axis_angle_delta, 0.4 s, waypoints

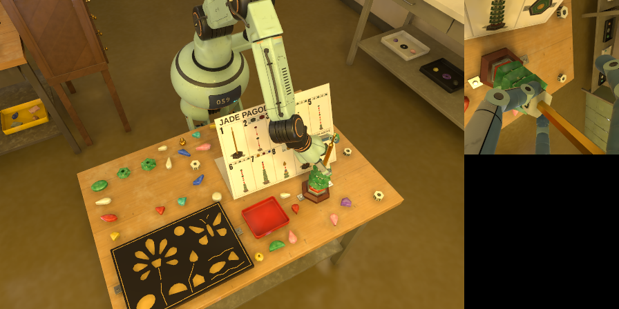R 544 110 161, 9 58 -81, 65 58 49, 68, tips 0 -9 147, 66 38 147, -34 22 149. Base. Camera 991 -418 1029, -55 26 -79, 44 90 -2

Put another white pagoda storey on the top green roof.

position: 0.1 -0.1 -0.1; rotation: -0.75 -0.50 -0.44 0.1; gripper: 8.0; thumb: 0.0 -3.1 0.0; index: -0.9 -0.6 0.0; middle: -0.4 0.1 -0.2
base: 0.0 0.0 0.0
